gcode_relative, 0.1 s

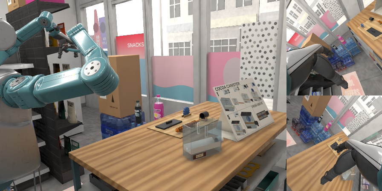R 360 -304 357, 0 0 -100, 100 0 0, 96, tips 15 -12 123, 21 106 124, 4 106 125. L 511 72 466, 0 0 -100, -100 0 0, 96, tips 15 12 123, 21 -106 124, 4 -106 125. Base. Camera -371 -1024 493, 81 54 -21, 55 -84 -5

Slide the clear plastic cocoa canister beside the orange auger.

M100 (base) 12.0 19.9 -1.1
